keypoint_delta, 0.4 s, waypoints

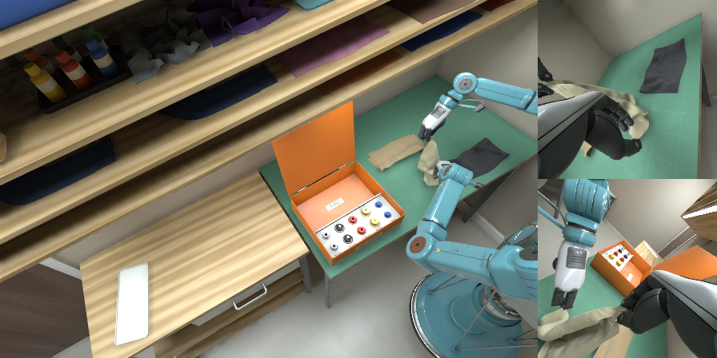R 455 964 759, -3 100 -2, -87 -3 -49, 0, tips 13 36 124, 21 46 124, 6 48 126. L 505 1097 642, 0 100 0, -17 0 -99, 26, tips 15 -26 124, 21 -68 125, 4 -67 125. Base. Camera 1178, -13 83 55, 99 16 0

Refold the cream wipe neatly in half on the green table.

R503502504502500500502500500t505522491i498486493m499492495 L485515515485500500515500500t500500500i500500500m500500500 B500499500
